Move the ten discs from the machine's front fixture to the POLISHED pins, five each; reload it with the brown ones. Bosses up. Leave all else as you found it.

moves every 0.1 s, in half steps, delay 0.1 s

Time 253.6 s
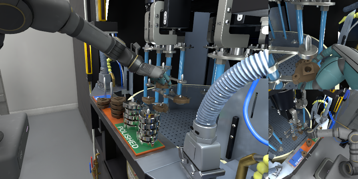C516 R526542406545573551574500433032t513509604i513569605m506538552e439486339

hold
hold
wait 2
Rt501510499i500490499
R500496497t499500500i500499500e501502493
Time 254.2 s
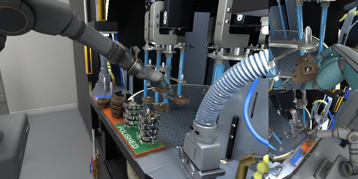C516 R526544406546573551574500433032t513509604i513569605m506538552e440486339

R491482489t500499500i500501500
R478468476t500499500i500502500
R451464456500502500500t501499500i501502500
R423472446500504500500t500496500i500504500m500499502
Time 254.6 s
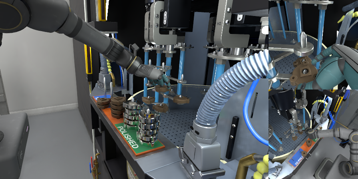C516 R524541404546573551574500433035t513507604i513571605m506538552e438485338

R395486470497512503500t500491500i500509500m500499505e422442490
R379496508498522506500t500487500i500513500m500498506e439452517
R372502541496528507500i500511500m500499506e460466542
R370502558495530506500i500505499m500500505e477474556
